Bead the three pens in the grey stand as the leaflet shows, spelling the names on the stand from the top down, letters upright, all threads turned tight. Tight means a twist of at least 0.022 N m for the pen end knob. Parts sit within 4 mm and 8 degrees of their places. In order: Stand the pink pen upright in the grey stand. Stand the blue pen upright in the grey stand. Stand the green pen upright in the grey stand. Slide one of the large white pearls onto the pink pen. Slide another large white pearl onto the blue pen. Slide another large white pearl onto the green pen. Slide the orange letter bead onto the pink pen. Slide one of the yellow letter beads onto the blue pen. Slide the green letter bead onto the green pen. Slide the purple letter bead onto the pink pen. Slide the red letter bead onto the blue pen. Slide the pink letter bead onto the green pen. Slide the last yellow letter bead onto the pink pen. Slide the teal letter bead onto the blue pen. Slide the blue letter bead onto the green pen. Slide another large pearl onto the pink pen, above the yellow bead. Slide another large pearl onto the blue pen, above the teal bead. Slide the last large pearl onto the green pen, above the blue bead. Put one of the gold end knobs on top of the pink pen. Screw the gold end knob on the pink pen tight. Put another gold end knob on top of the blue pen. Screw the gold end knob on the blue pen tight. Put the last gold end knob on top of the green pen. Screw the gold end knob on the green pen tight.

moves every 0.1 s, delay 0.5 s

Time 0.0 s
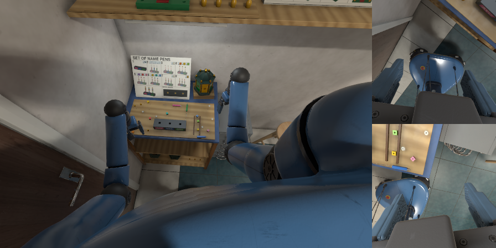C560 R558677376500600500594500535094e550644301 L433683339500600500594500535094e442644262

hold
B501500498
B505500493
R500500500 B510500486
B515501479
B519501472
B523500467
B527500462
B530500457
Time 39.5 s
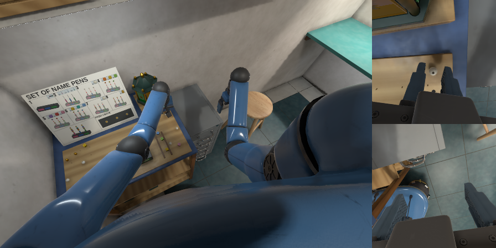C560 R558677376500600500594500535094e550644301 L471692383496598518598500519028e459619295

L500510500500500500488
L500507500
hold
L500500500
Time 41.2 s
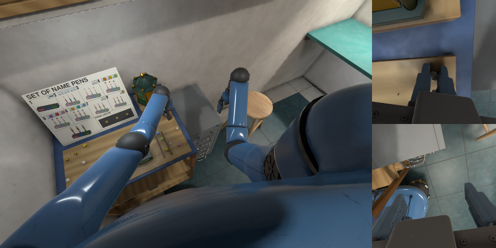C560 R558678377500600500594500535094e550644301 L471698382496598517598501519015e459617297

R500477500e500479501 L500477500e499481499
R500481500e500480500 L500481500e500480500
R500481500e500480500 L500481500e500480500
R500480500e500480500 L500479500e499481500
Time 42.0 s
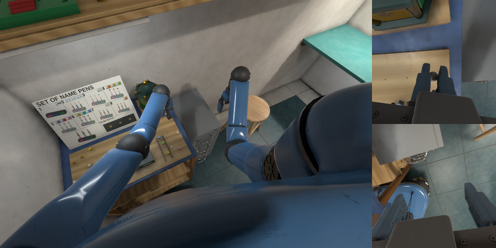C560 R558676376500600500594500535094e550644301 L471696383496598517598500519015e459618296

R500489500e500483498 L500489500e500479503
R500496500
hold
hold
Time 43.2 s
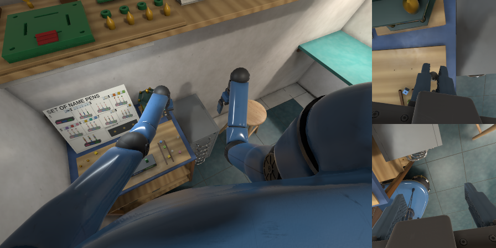C560 R558678376500600500594500535094e550644301 L471698382496598517598501519015e459616297

L466493449499501500500
L465493448499502500500
L465493449
L465493449499501500500
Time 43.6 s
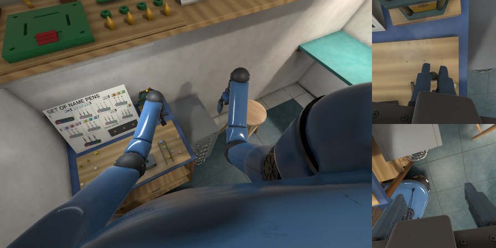C560 R558678376500600500594500535094e550644301 L463696372496598518598500518015e454632282

L465493449
L465493449500501500500
L465493449
L465493449499501501500
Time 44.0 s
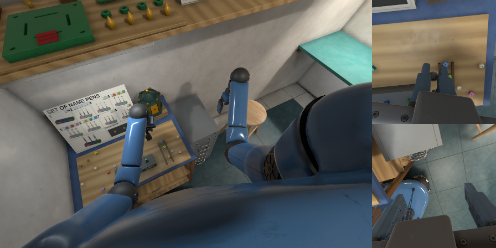C560 R558678376500600500594500535094e550644301 L448693350497598518599500516015e447645261

L468494453499501501500
L472495459499501500500
L479497468
L485499478
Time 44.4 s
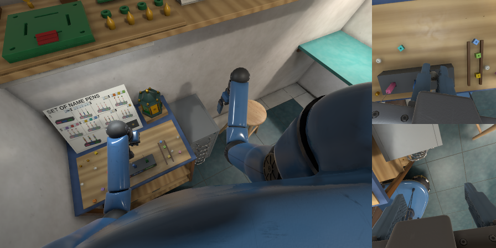C560 R558678376500600500594500535094e550644301 L433689328498598518599500515015e444650241

L491500488
L497500495
hold
hold
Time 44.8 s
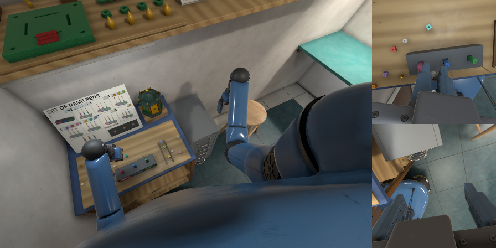C560 R558677377500600500594500535094e550644301 L419687309498598518599500514015e446652226

L500504500
L500508501
L500509500
L500508500
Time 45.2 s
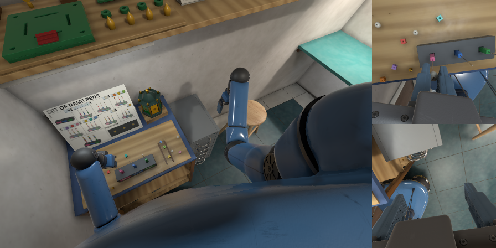C560 R558678377500600500594500535094e550644301 L415686302498598518599500514015e448651222

L500509500
L500511500
L500517500
L500523500
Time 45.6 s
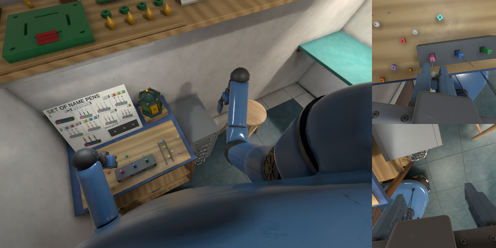C560 R558678376500600500594500535094e550644301 L415688302498598517599500514015e448651222

L500526500
L500527500
L500523499
L500516499
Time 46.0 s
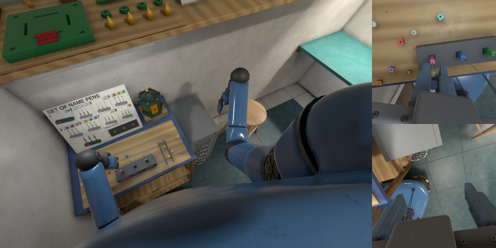C560 R558678376500600500594500535094e550644301 L415693302498598517599500514015e448651221

L500508500
hold
hold
L500499500500500500513
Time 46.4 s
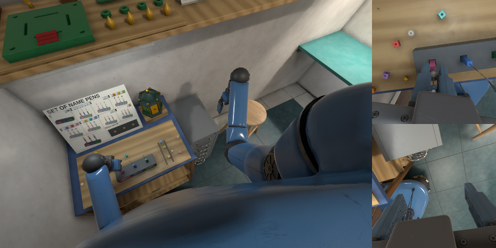C560 R558678376500600500594500535094e550644301 L415704302498598517599500514015e449651220

hold
hold
hold
hold
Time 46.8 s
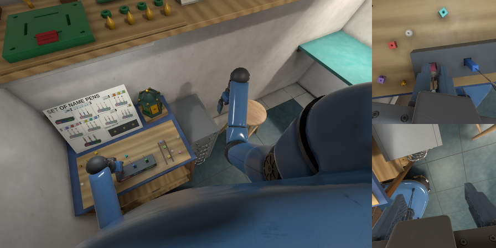C560 R558678376500600500594500535094e550644301 L415708302498598517599500514015e449651219

hold
L499496507
L497493516
L492491523498500500500
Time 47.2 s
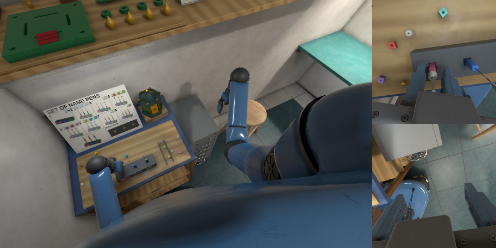C560 R558678376500600500594500535094e550644301 L415708302498598517599500514028e449651219

L485493525496499500500
L475508516493497499500
L469525504490496498500
L472532498491497498500
L479531498494498499500
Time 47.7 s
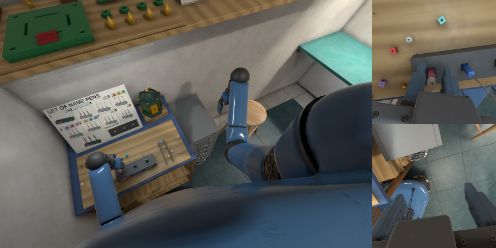C560 R558677377500600500594500535094e550644301 L414706307498598517599500514028e447651223

L488525498497499500500
L495517499
L499508499499500501500
hold
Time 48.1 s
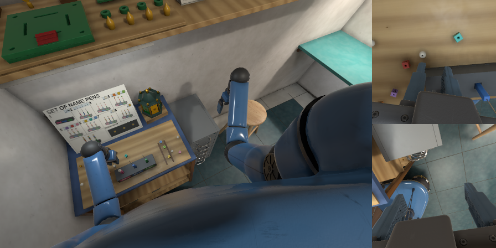C560 R558678376500600500594500535094e550644301 L403712312499600505598500518028e440651237

L501500500500500500500
L500500500
L500501500
L500507500
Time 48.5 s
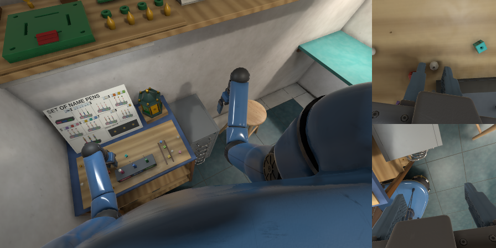C560 R558677376500600500594500535094e550644301 L398722312500600501598500519028e437650243

L500512500
L500512500
L500510500500500500488
L500506500
L500502500
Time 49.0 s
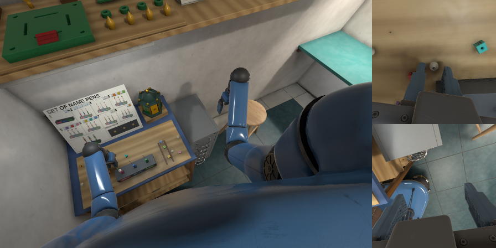C560 R558678376500600500594500535094e550644301 L398723312500600500598500519028e437650243

hold
L500500500500500500497
L500500500
L500500500500500500497
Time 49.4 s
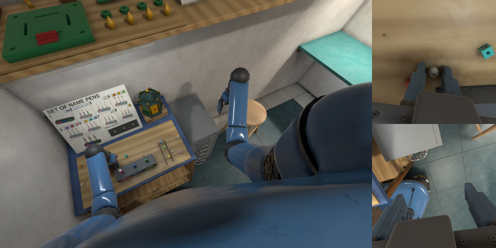C560 R558678376500600500594500535094e550644301 L398728312500600500598500519028e436649244

hold
hold
L501490499
L503478499
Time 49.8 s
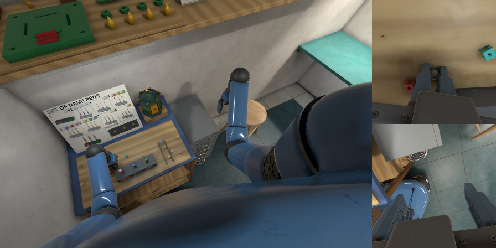C560 R558678377500600500594500535094e550644301 L398728312500600500598500519015e436649245

L511468499
L521460498
L529454497
L533451497
L534451497
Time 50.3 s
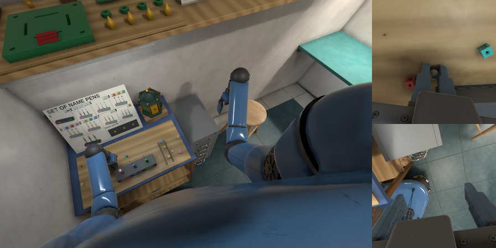C560 R558678376500600500594500535094e551644301 L398726312500600500598500519015e436649244

L534453497
L534461497
L534472496500501499500
L529484497
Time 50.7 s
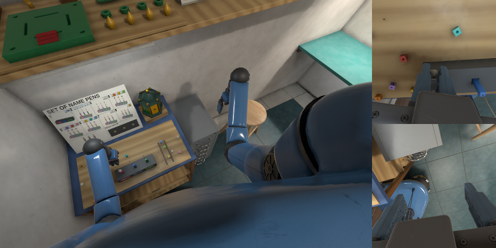C560 R558678377500600500594500535094e550644301 L408707311499600500598501519015e440651238

L521494498
L511499499
hold
hold
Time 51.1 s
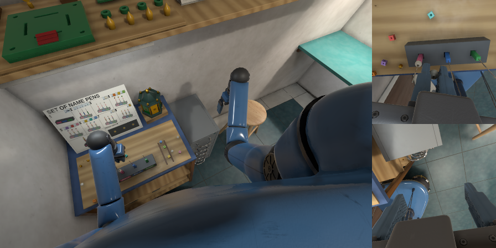C560 R558678376500600500594500535094e550644301 L423689309499600501598501519015e443651235

hold
L500506500
L500512500
L500512499
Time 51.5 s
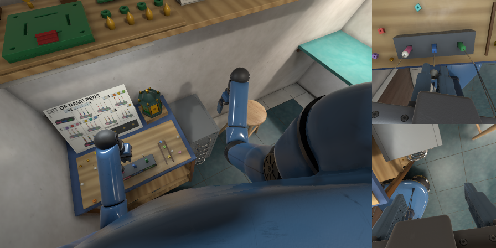C560 R558678377500600500594500535094e550644301 L430686309500600501598500518015e444651234

L500509499
L500508500
L500511500
L500517500
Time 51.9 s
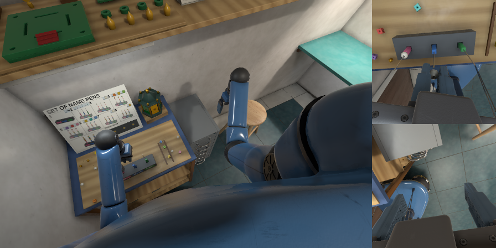C560 R558678376500600500594500535094e550644301 L430688309500600501598500518015e444651233

L500523500
L500527500
L500527500
L500523499
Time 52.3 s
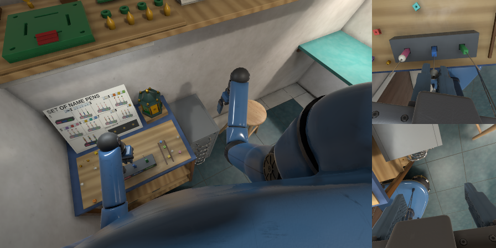C560 R558678376500600500594500535094e550644301 L430692309500600500598500518015e445651232

L500516499
L500508500
hold
hold
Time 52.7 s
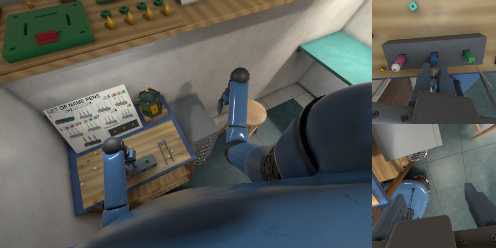C560 R558678376500600500594500535094e550644301 L430703309500600500598500518015e445652231

hold
hold
L500500500500500500514
hold
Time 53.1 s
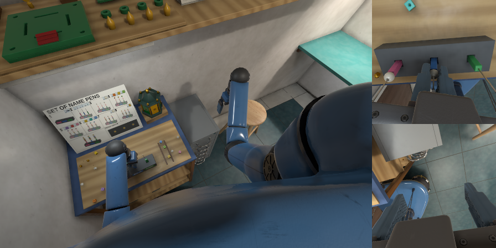C560 R558678376500600500594500535094e550644301 L430709309500600500598500518015e445652230

L500499500
hold
hold
hold
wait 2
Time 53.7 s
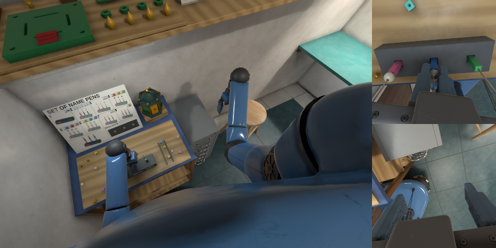C560 R558678376500600500594500535094e550644301 L430709309500600500598500518017e445652230

L499496509
L495492519
L485492523
L474495520
L458503507
L446511494
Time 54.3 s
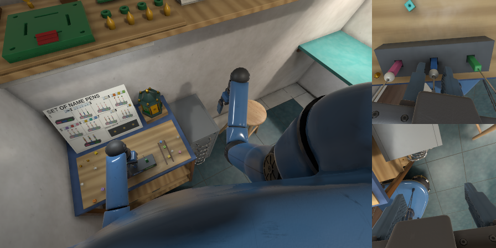C560 R558677377500600500594500535094e550644301 L430709309500600500598500518029e445652230

L440515488500499501500
L439515487
L439514487
L440515488
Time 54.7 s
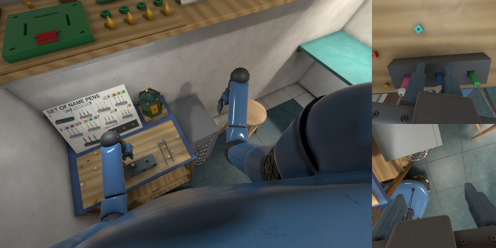C560 R558678376500600500594500535094e550644301 L422706318500600500598500518029e442651239

L444514489
L451514490
L469515493
L486515496
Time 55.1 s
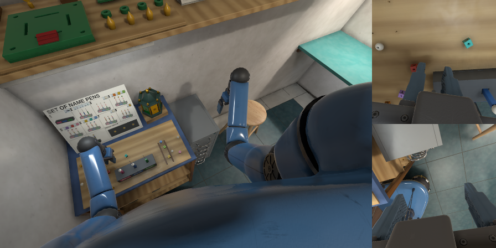C560 R558677377500600500594500535094e550644301 L396713313500600500598500519029e437650244

L496509498
hold
hold
L500500500
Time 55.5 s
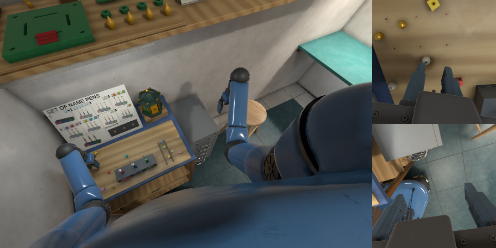C560 R558678376500600500594500535094e551644301 L373719309500600500598500519029e426647249

L500501500
L500507501
L500513501
L500513500
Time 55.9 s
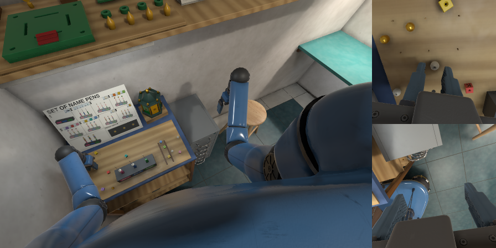C560 R558678376500600500594500535094e550644301 L371722308500600500598500519029e424646251

L500510500500500500487
L500506500
hold
hold
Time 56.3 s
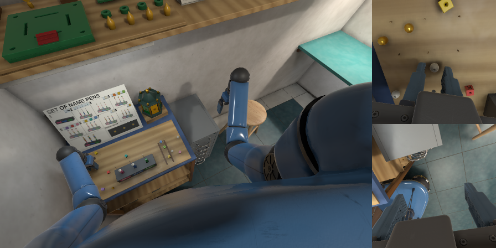C560 R558677377500600500594500535094e550644301 L371725309499600500598501519029e424645251

hold
hold
L501500500500500500491
hold
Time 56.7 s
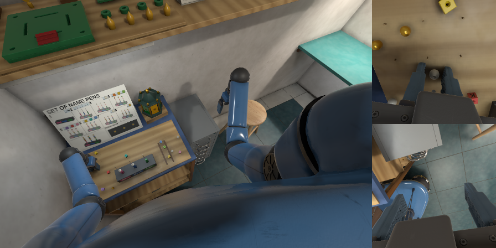C560 R558678376500600500594500535094e550644301 L371729309500600500598500519029e422645252

hold
L500500500500500500497
hold
hold
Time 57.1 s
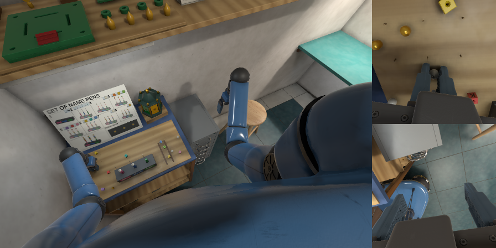C560 R558678376500600500594500535094e550644301 L371728309499600500598500519015e422645252

L501490500
L504480500
L517474501500499500500
L532471503
L544470504500499500500
L550469505500498499500
L551470506500498499500
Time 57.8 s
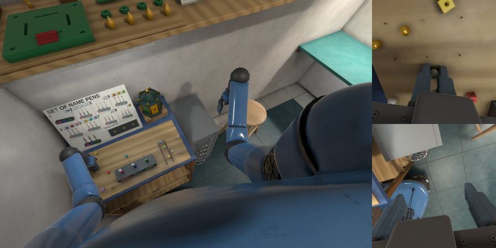C560 R558678376500600500594500535094e550644301 L371727309499600500598501519015e423645252

L551470506
L551470505500499499500
L551470505500498499500
L552469506
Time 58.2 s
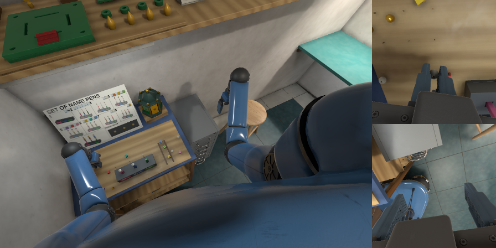C560 R558677376500600500594500535094e550644301 L384714310499600500598501520015e432648246

L551470506500499499500
L548476505500499499500
L544483504499499499500
L540490504
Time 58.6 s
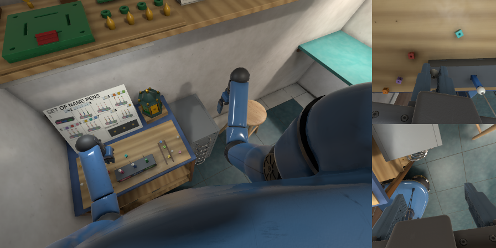C560 R558678376500600500594500535094e550644301 L406701312499600501597501522015e440650240

L537495505
L530499504
L521500502
L511500501
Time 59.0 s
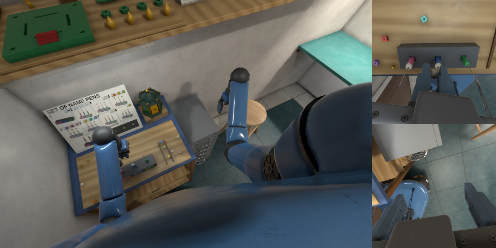C560 R558678377500600500594500535094e550644301 L428688315499600501597501525015e443651238

hold
hold
hold
L500506500
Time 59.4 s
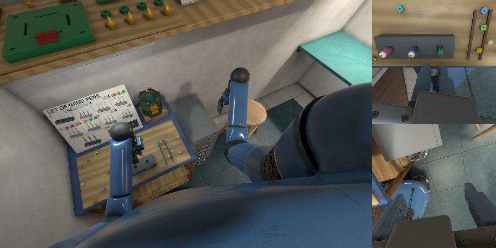C560 R558678376500600500594500535094e550644301 L443686316499600500597501525015e445651240

L501512500
L500512499
L500509499
L500509499
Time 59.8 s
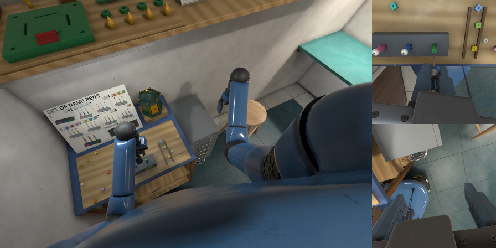C560 R558678376500600500594500535094e550644301 L446686316500600500597500525015e446651240

L500511500
L500517500
L500523500
L500526500
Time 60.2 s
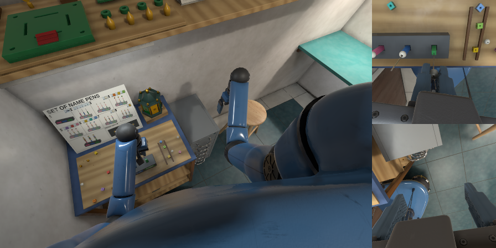C560 R558678376500600500594500535094e550644301 L446690316500600500597500525015e446651239

L500527500
L500523500
L500516500
L500508499
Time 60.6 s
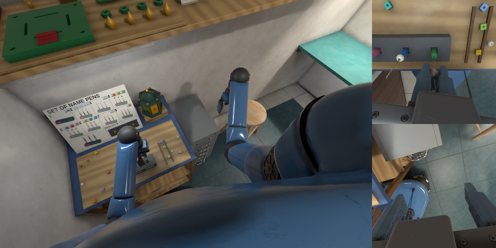C560 R558678376500600500594500535094e550644301 L446695316500600500597500525015e446651238

hold
L500500500
hold
L500500500500499500514
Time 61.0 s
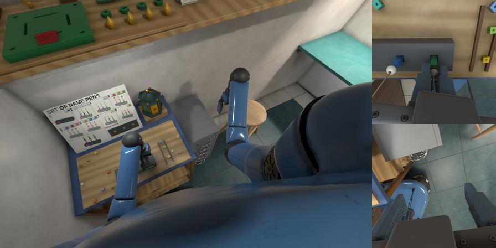C560 R558678376500600500594500535094e550644301 L446707316500600500597500525015e446651237

L500499500
hold
hold
hold
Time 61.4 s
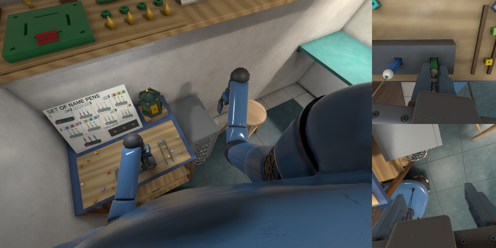C560 R558678377500600500594500535094e550644301 L446709316500600500597500525015e446651236

hold
hold
hold
L500490500
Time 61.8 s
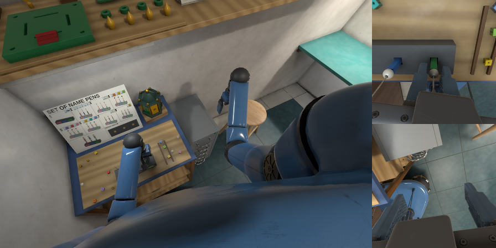C560 R558678376500600500594500535094e550644301 L446709316500600500597500526028e446651236

L500479500
L500469500
L500463499
L497460498
L492463494501500501500
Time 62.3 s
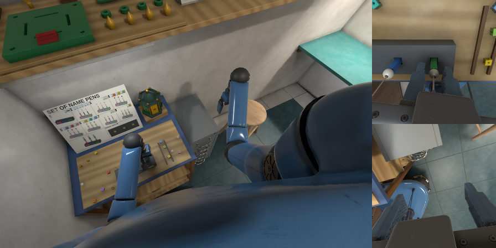C560 R558678376500600500594500535094e550644301 L446709316500600500597500526029e446651236

L478478483502499501500
L463493471502497501500
L455500464503496501500
L453503464503497501500
